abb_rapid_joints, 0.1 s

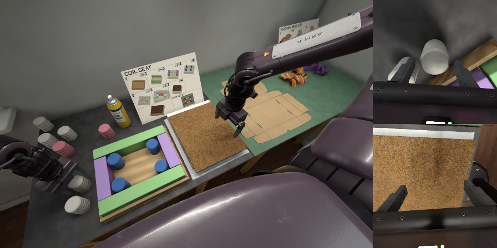R joints -31 128 6 121 -48 12 42, 384 -350 174, 0 0 -100, -99 -13 0, 110. L joints 98 54 -126 98 -60 0 -2, 458 307 77, 0 0 -100, 71 -71 0, 74. Torso joints 810. Base. Head -25 54. Camera 122 -32 692, 53 -25 -81, -43 -90 0
T_ROB_R: MoveAbsJ [-31.5,127.8,6.3,121.4,-48.1,12.5,41.8], vmax, fine, tool0;
T_ROB_R: g_MoveTo 110.0;
T_ROB_L: MoveAbsJ [97.6,54.4,-125.8,98.4,-59.9,0.2,-2.4], vmax, fine, tool0;
T_ROB_L: g_MoveTo 74.2;
Set_torso [810.5];
Set_base [0.0,0.0,0.0];
Set_head [-25.3,53.6];

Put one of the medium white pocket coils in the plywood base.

T_ROB_L: MoveAbsJ [97.6,54.4,-125.8,98.3,-59.9,0.3,-2.5], vmax, fine, tool0;
T_ROB_L: g_MoveTo 51.2;
